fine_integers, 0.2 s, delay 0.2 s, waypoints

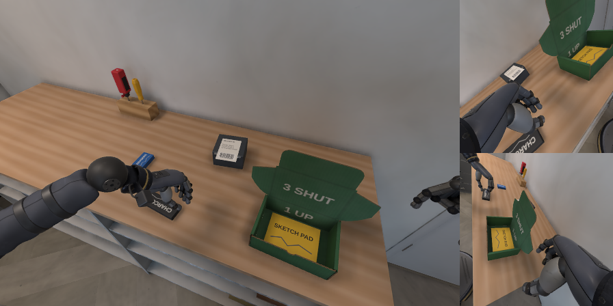R 384 -341 253, -10 14 -98, 82 58 0, 48, tips 15 4 124, 15 89 126, 6 44 74, -10 40 66, -21 39 60. L 417 204 106, -7 -20 -98, -85 52 -4, 13, tips 15 -31 124, 21 -59 125, 4 -59 125, -13 -59 122, -27 -60 109. Base. Camera 130 15 618, 70 13 -71, 18 -98 0
38417,-34123,25304,-13727,-26469,-1192,4763,1498,396,12444,1538,8941,12561,616,4377,7388,-993,4036,6614,-2150,3870,5979,41663,20399,10609,14459,-26012,2086,1259,1540,-3147,12431,2120,-5886,12542,415,-5926,12528,-1275,-5918,12198,-2744,-5990,10939,0,0,0

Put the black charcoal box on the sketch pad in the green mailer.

38437,-34136,25260,-13728,-26467,-1198,4707,1504,408,12446,1542,8939,12564,614,4377,7398,-1000,4043,6548,-2125,3865,5983,41744,20431,10557,14447,-26011,2088,477,1540,-3547,12431,2120,-5386,12542,415,-5426,12528,-1275,-5318,12198,-2744,-5490,10939,2,1,12
